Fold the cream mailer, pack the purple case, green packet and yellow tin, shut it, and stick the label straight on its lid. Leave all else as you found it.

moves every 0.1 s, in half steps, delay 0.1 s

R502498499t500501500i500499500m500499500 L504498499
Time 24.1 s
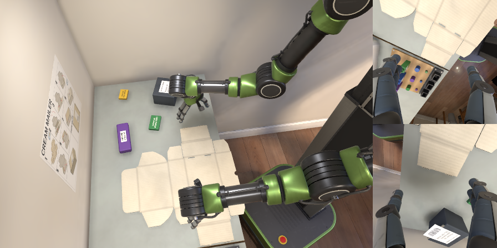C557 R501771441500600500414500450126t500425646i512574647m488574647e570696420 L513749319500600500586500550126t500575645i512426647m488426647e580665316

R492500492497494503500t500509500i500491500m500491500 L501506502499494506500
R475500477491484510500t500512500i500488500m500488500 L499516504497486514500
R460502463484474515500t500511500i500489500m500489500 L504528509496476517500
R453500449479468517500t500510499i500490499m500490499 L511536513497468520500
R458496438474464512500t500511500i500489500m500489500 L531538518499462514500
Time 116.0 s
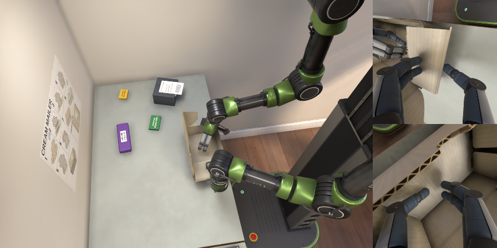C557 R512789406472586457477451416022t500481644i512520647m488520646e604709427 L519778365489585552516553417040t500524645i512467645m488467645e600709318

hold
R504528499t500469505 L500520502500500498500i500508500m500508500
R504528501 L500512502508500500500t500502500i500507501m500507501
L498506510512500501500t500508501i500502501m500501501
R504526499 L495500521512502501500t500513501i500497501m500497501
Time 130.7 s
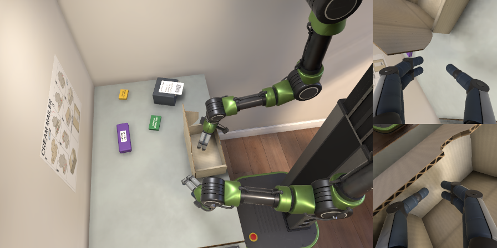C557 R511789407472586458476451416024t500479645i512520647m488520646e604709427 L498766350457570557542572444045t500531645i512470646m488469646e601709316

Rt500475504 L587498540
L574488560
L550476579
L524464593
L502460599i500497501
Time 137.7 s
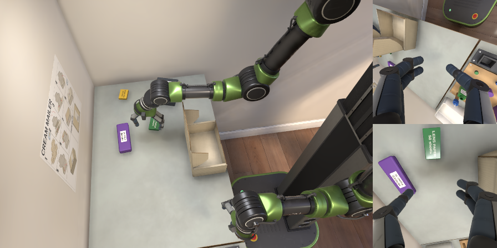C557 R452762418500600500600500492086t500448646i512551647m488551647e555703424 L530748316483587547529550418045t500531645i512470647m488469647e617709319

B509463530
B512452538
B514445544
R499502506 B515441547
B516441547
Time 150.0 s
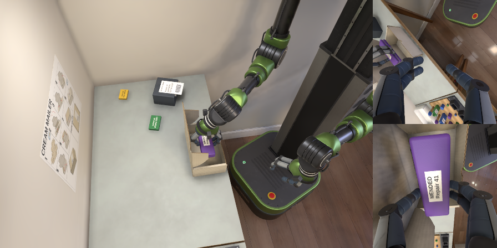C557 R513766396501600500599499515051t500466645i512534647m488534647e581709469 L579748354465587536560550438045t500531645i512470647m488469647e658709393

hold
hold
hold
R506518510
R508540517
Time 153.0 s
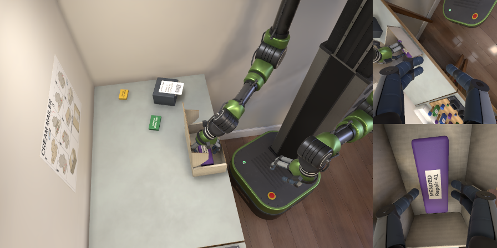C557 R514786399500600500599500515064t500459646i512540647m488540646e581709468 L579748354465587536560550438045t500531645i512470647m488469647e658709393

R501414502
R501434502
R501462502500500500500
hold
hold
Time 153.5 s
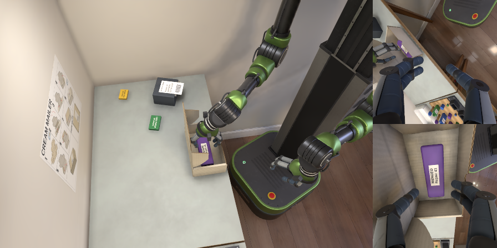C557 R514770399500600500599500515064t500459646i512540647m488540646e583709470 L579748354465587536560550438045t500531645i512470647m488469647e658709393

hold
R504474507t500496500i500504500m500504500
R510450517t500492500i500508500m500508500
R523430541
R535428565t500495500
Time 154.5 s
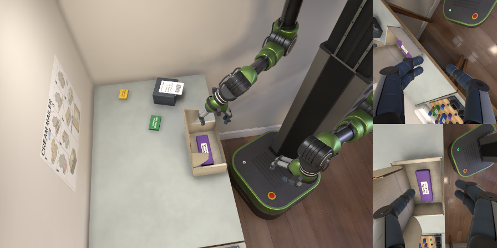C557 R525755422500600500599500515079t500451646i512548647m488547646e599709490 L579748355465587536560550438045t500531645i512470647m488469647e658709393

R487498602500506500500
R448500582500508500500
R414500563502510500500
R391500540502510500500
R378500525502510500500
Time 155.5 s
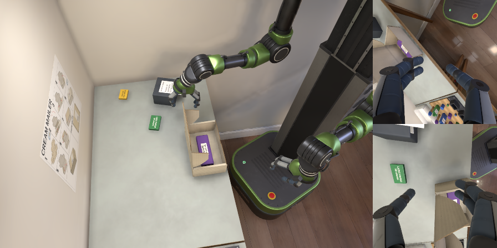C557 R486756441500600500600500502079t500451646i512548647m488548646e582709476 L579748355465587535560550438045t500531645i512470647m488469647e658709393

R377508504500510500500
R384526504500510500500
R392546504500510502500
R411572502500510502500
R431590503500510502500
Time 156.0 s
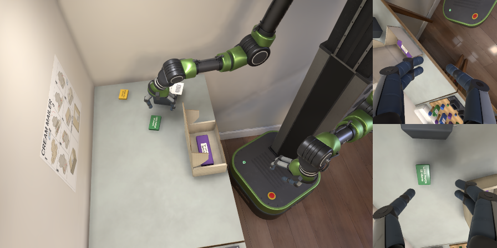C557 R461763442501600500600499494079t500451646i512548647m488548646e560704469 L579748355465587535560550438045t500531645i512470647m488469647e658709393

R458596502500508502500
R477592500500508502500
R492578500
R498562500500504502500
R500538500
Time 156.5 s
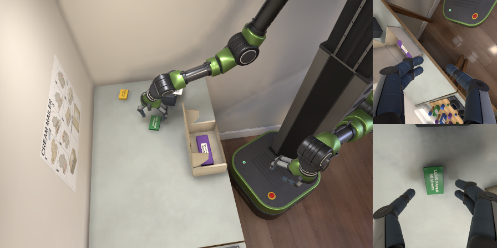C557 R455781442501600500599499489079t500451646i512548647m488548646e550700466 L579748355465587535560550438045t500531645i512470647m488469647e658709393

hold
hold
hold
hold
R502514499t500505500i500495500m500495500
R502532499
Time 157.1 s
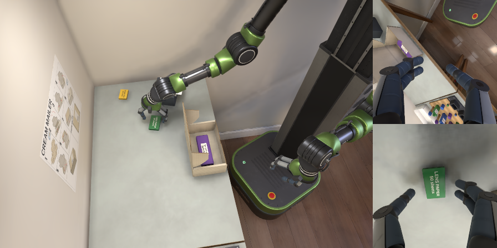C557 R455784442500600500599500488078t500452646i512547647m488547646e549700466 L579748355465587535560550438045t500531645i512470647m488469647e658709393

R502540499t500505500i500495500m500495500
R502536500t500505500i500495500m500495500
R502522500t500505500i500495500m500495500
R502510500t500505500i500495500m500495500
Rt500505500i500495500m500495500
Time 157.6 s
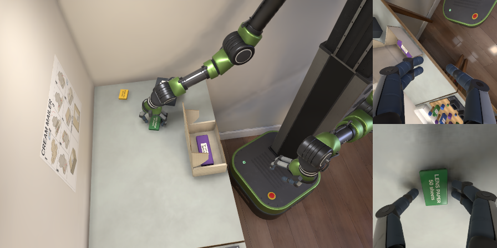C557 R455791441500600500599500489062t500460646i512539647m488539646e546698465 L579748355465587535560550438045t500531645i512470647m488469647e658709393

Rt500505500i500495500m500495500
Rt500505500i500495500m500495500
Rt500505500i500495500m500495500
Rt500505500i500495500m500495500
Rt500505500i500495500m500495500
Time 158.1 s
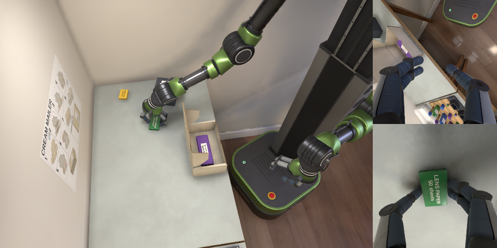C557 R455791441500600500599500489049t500467646i512533647m488532647e546698465 L579748355465587536560550438045t500531645i512470647m488469647e658709393

Rt500501500i500495500m500495500
Rt500503499i500498499m500498499
R502498500t500507498i500496499m500496499
Rt500512497i500494498m500494498
Ri500493499m500493499
Ri500492499m500492499
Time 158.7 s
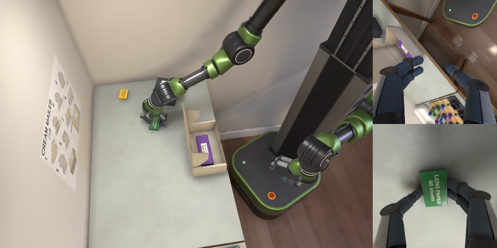C557 R455791441500600500599500489045t500469645i512531646m488531646e546698465 L579748355465587535560550438045t500531645i512470647m488469647e658709393

R502484500
R504460501
R510430502
R521406505502498500500
R541396508502496500500
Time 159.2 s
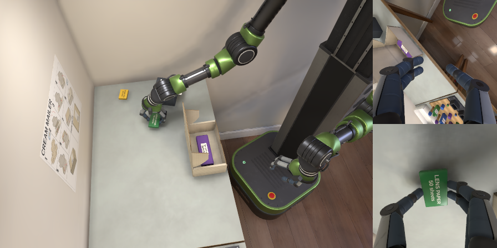C557 R456782442500600500599500489045t500469645i512531647m488531647e552701467 L579748355465587536560550438045t500531645i512470647m488469647e658709393

R565400512500496500500
R588420518500496500500
R606444523500496500500
R617466526500496498500
R623482527500496498500
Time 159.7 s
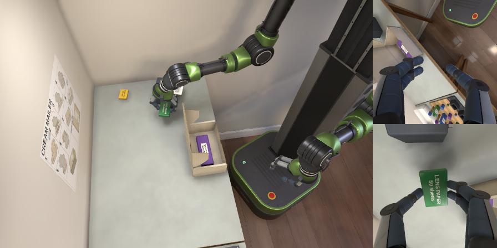C557 R474766445499600500600501492045t500469645i512531647m488531647e573708474 L579748355465587536560550438045t500531645i512470647m488469647e658709393

R625492527500496498500
R626498526500496500500
R624500523500496500500
R625500519500496498500
R625498511500496498500
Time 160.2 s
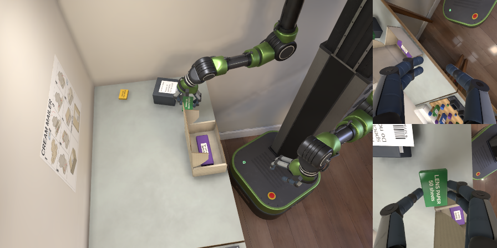C557 R500765451499600500600501495045t500469645i512531647m488531647e598709483 L579748355465587536560550438045t500531645i512470647m488469647e658709393

R627498503500496498500
R626496491500496500500
R623496479500496500500
R617494461498496500500
R610496447499496498500
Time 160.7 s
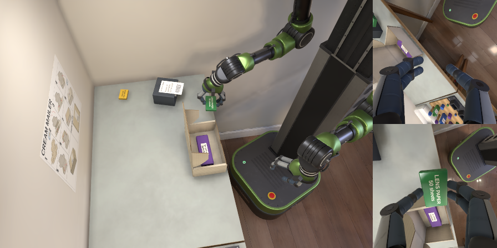C557 R524765449499600501600501497045t500469645i512531647m488531647e613705494 L579748355465587536560550438045t500531645i512470647m488469647e658709393

R598500438499496498500
R584508437
R570516445500496500500
R554522456
R536520470
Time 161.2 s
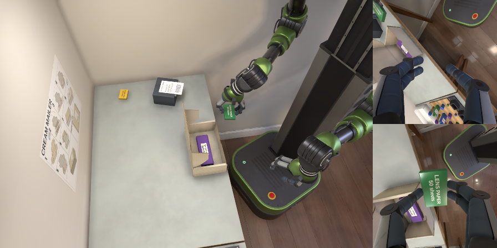C557 R544766436499600500600501500045t500469645i512531647m488531647e607703509 L579748355465587536560550438045t500531645i512470647m488469647e658709393

R520512485
hold
R502500499499500498500
hold
hold
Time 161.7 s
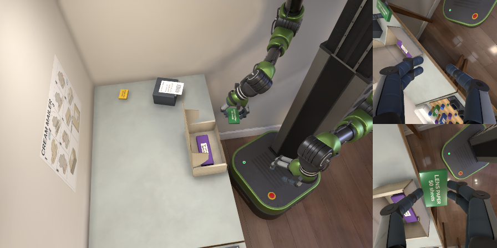C557 R547768434500600500600500501045t500469645i512531647m488531647e605703509 L579748355465587536560550438045t500531645i512470647m488469647e658709393

hold
hold
B507499503
B520498509
B534497516
Rt500508499i500492498m500492498 B544496521
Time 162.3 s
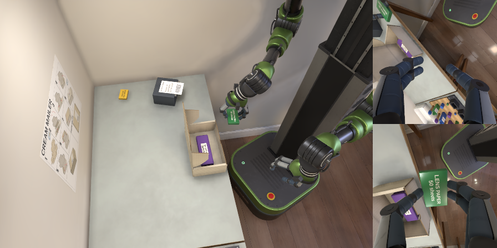C557 R543767431499600499600501502045t500469645i512531647m488531647e597703505 L578747352464587535561550439045t500531645i512470647m488469647e653709390

B551496524
B554495525
B552495525
B546496522
B537497518
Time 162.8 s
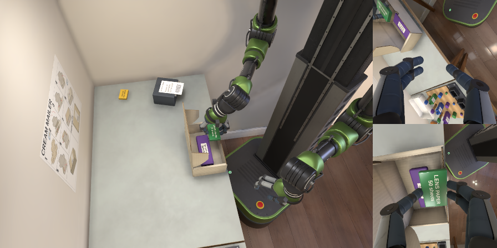C557 R519768408501600500599499511045t500468645i512530646m488530646e568703488 L559748333462587532567550445045t500531645i512470647m488469647e633709379

B524498512
B510499506
R507496504500500502500
hold
R503498503
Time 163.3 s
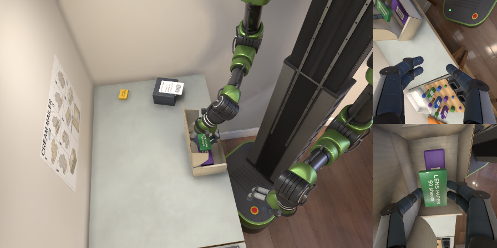C557 R513768401500600500599500514045t500468645i512530646m488530646e561703485 L556748328460587530568550447045t500531645i512470647m488469647e629709377

hold
hold
hold
hold
hold
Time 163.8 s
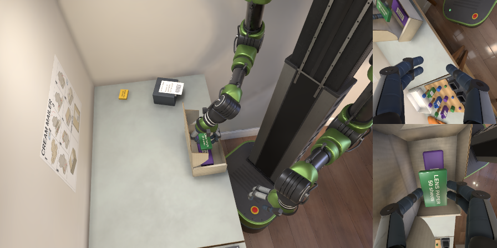C557 R513768401500600500599500514045t500468645i512530646m488530646e561703484 L556748327461587530568550447045t500531645i512470647m488469647e629709376

hold
R507524504
R508550502
R508570502
R504572501
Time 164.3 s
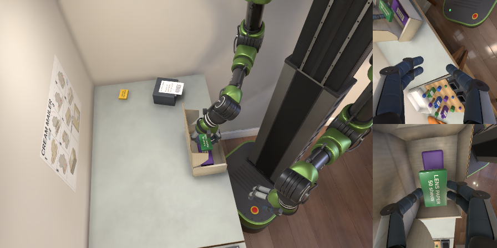C557 R514773402500600500599500514045t500468645i512530646m488530646e560704484 L556748328460587530568550447045t500531645i512470647m488469647e629709376

R502562500
R502548500
R501528502
R501512502
hold
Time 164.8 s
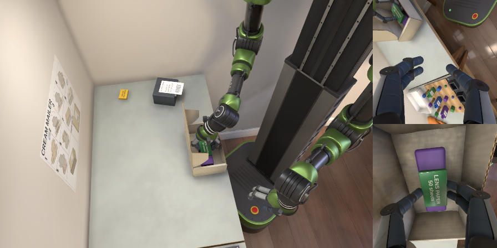C557 R514784402500600500599500514045t500468645i512530646m488530646e560704482 L556748328460587530568550447045t500531645i512470647m488469647e629709376

hold
Rt500507499i500495499m500495499
Rt500502500i500498500m500498500
Rt500499500i500501500m500501500
Rt500498500i500502500m500502500
Rt500497500i500503500m500503500
Rt500496500i500504500m500504500
Rt500496500i500505500m500505500
hold
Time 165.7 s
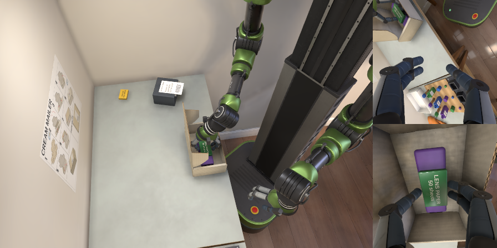C557 R514784402500600500599500514055t500463646i512535646m488535646e560704482 L556748328460587530568550447045t500531645i512470647m488469647e629709376

hold
hold
R502496500
R502482500
R502464500
R500444502
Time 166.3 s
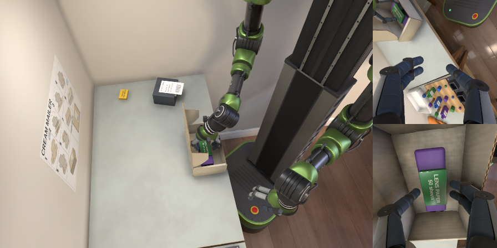C557 R514782402500600500599500514058t500462646i512537646m488537646e560704483 L556748328460587530568550447045t500531645i512470647m488469647e629709376

R500432502
R500438500
R502452500
R502472500
hold
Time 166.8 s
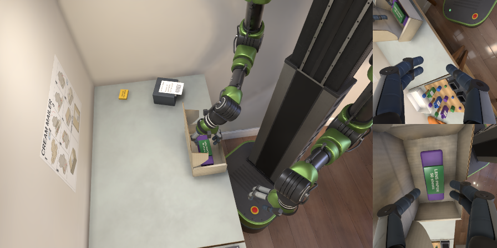C557 R514770402500600500599500514058t500462645i512537646m488537646e561703485 L556748328460587530568550447045t500531645i512470647m488469647e629709376

hold
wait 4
R500502500
hold
hold
hold
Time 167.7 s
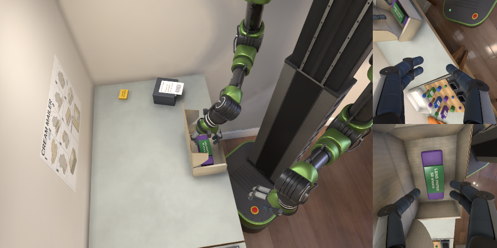C557 R514770402500600500599500514058t500462645i512537646m488537646e561703484 L556748328460587530568550447045t500531645i512470647m488469647e629709376

R521490505500508500500
R543482511500516500500
R563478518500524500500
R574480525500530500500
R579484530500536500500
R578488534500538498500
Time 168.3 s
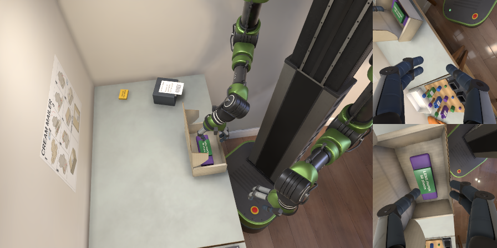C557 R524767405499600500600501500058t500462645i512537646m488537646e553702490 L556748328460587530568550447045t500531645i512470647m488469647e629709376

R564492531500532498500
R550494523500524498500
R531496514500514500500
hold
hold
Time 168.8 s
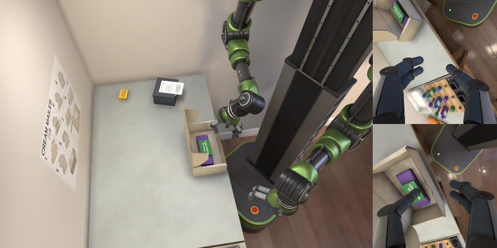C557 R536765410499600499598501480058t500462645i512537646m488537646e545701492 L556748328460587530568550447045t500531645i512470647m488469647e629709376

hold
hold
B501500496
B502499485
B503499469
B505498454
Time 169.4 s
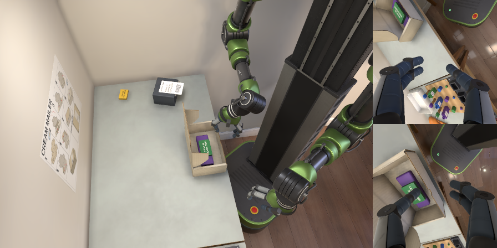C557 R535765411499600500597501477058t500462645i512537646m488537646e548701494 L553748329461587532567550445045t500531645i512470647m488469647e626709375

B507497442
B508497434
B508497429
B507497430
B507496435
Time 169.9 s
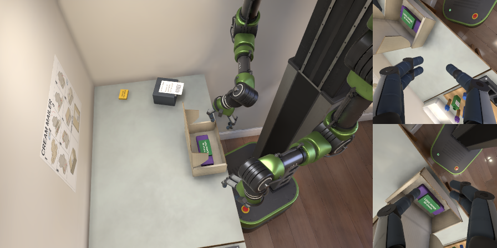C557 R530765426499600500589500455058t500462646i512537646m488537646e562701503 L528748341470587540552550431045t500531645i512470647m488469647e609709369

B506497445
B505498457
B503499472
B501500488
hold
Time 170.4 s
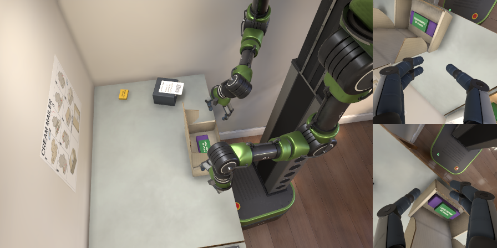C557 R529765436499600500581500442058t500462645i512537646m488537646e571701507 L513748353477587544541550423045t500531645i512470647m488469647e600709367

hold
hold
hold
hold
R481486510t500496500i500504500m500504500
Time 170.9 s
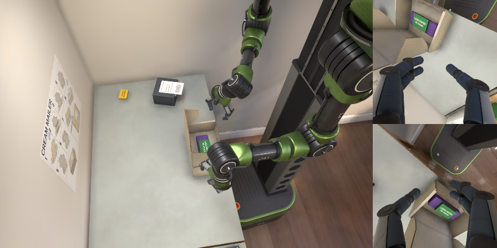C557 R529765436499600500581501441058t500462645i512537646m488537646e571701507 L513748353476587544540550423045t500531645i512470647m488469647e600709367

R458472518t500487500i500513500m500513500
R430466532t500485500i500515500m500515500
R409470541m500512500
R393478547
R386484550
